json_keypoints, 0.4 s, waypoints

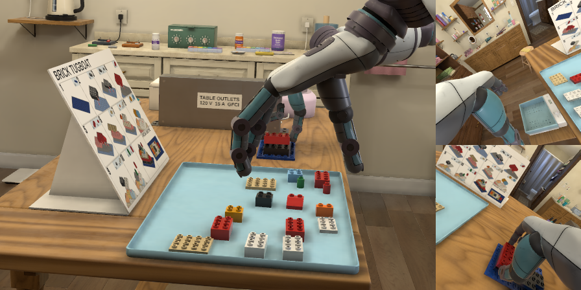R 760 -321 61, 1 2 -100, 99 16 1, 36, tips 22 20 153, 22 97 155, 9 56 79. L 582 542 215, 0 0 -100, -94 -33 0, 119, tips 22 14 152, 30 -130 154, 6 -130 154. Base. Camera 458 1436 438, 24 -94 -23, -97 -26 4
{"right": {"points": [759.2, -324.1, 180.9, 732.7, -325.9, 60.5, 788.0, -316.8, 61.3], "thumb": [21.6, 19.8, 153.1], "index": [21.8, 96.9, 154.5], "middle": [8.9, 55.6, 78.9]}, "left": {"points": [582.4, 542.5, 335.3, 516.5, 519.3, 215.5, 647.7, 565.1, 215.1], "thumb": [21.5, 13.6, 151.9], "index": [29.9, -129.6, 153.6], "middle": [5.8, -130.1, 154.5]}, "base": [0.0, 0.0, 0.000]}

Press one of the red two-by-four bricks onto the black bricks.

{"right": {"points": [759.3, -325.2, 178.0, 740.9, -326.7, 57.6, 781.7, -320.3, 58.4], "thumb": [24.6, 51.3, 146.2], "index": [25.9, 66.0, 148.3], "middle": [8.9, 55.6, 78.8]}, "left": {"points": [582.1, 542.5, 334.8, 516.2, 519.3, 215.1, 647.4, 565.1, 214.6]}, "base": [0.0, 0.1, 0.000]}
